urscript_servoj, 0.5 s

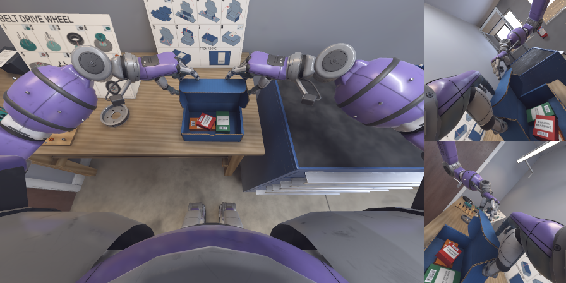R joints 50 59 -49 114 109 -35 -54, 426 -85 205, 25 47 -85, 21 82 52, 50, tips 14 1 124, 15 89 125, 7 43 74, -10 40 66. L joints 40 53 -36 114 100 -43 -49, 425 80 205, 25 -47 -85, -22 82 -53, 45, tips 15 -5 124, 15 -86 125, 6 -43 74, -10 -40 66. Torso joints 524. Base. Head 0 66. Camera 81 0 537, 41 0 -91, 0 -100 0
servoj([0.8645, 1.0359, -0.8597, 1.9810, 1.9090, -0.6067, -0.9432]) # right
rq_move(122) # right
set_thumb([0.014, 0.001, 0.124]) # right
set_index([0.015, 0.089, 0.125]) # right
set_middle([0.007, 0.043, 0.074]) # right
set_ring([-0.010, 0.040, 0.066]) # right
servoj([0.6972, 0.9229, -0.6216, 1.9873, 1.7534, -0.7465, -0.8550]) # left
rq_move(136) # left
set_thumb([0.015, -0.005, 0.124]) # left
set_index([0.015, -0.086, 0.125]) # left
set_middle([0.006, -0.043, 0.074]) # left
set_ring([-0.010, -0.040, 0.066]) # left
set_torso([0.524])
set_base([0.000, 0.000, 0.0000])
set_head([-0.0013, 1.1487])

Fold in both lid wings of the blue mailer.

servoj([1.0057, 1.0289, -0.9949, 2.0955, 1.2291, -0.6029, -0.0639]) # right
rq_move(105) # right
set_thumb([0.019, -0.002, 0.124]) # right
set_index([0.015, 0.094, 0.125]) # right
set_ring([-0.010, 0.040, 0.065]) # right
servoj([0.7971, 0.9107, -0.7173, 2.0909, 1.2109, -0.7685, -0.1564]) # left
rq_move(104) # left
set_thumb([0.016, 0.002, 0.124]) # left
set_index([0.015, -0.094, 0.125]) # left
set_middle([0.006, -0.044, 0.073]) # left
